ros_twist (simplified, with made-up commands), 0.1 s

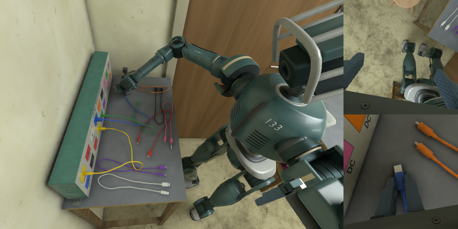R 478 -556 16, 11 -60 -79, -98 -19 0, 13. L 339 280 445, 0 0 -100, 0 -100 0, 110. Base. Camera 560 215 740, -33 -56 -76, -93 34 15

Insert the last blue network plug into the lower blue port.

right_twist: {linear: {x: -0.008, y: 0.008, z: 0.070}, angular: {x: -0.03, y: -0.01, z: 0.05}}
right_gripper: {position: 0.000}
left_twist: {linear: {x: 0.000, y: 0.000, z: 0.000}, angular: {x: 0.00, y: 0.00, z: 0.00}}
left_gripper: {position: 0.110}
cmd_vel: {linear: {x: 0.000, y: 0.000}, angular: {z: 0.00}}
